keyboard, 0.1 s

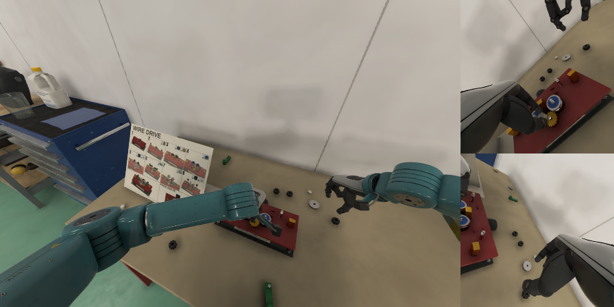R 328 436 316, 1 100 0, -11 0 99, 27, tips 15 18 124, 15 76 125, 7 43 74. L 78 484 298, 0 100 -1, -41 0 -91, 3, tips 15 -34 125, 15 -60 126, 6 -45 63. Base. Camera 600, 0 61 79, 100 0 0

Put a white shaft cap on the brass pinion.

L> d1 f4 x3
